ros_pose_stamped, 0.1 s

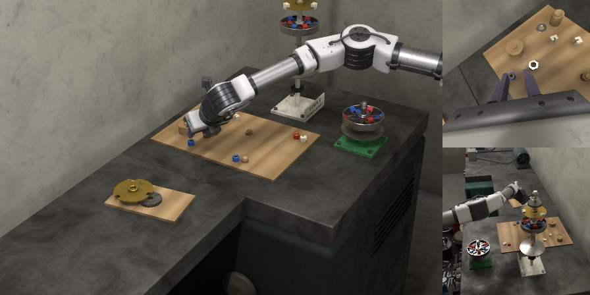R 988 39 914, 48 -48 -73, -71 -70 0, 31. Base. Camera 464 1569 1856, 25 -82 -52, -96 -27 -3
pose: {position: {x: 0.9882, y: 0.0387, z: 0.9136}, orientation: {x: 0.860, y: -0.358, z: 0.336, w: 0.142}}
gripper: {position: 0.0312}
base: {forward: 0.0000, left: 0.0000, turn_left: 0.000}

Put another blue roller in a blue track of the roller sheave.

pose: {position: {x: 1.0040, y: 0.0416, z: 0.9092}, orientation: {x: 0.855, y: -0.354, z: 0.350, w: 0.145}}
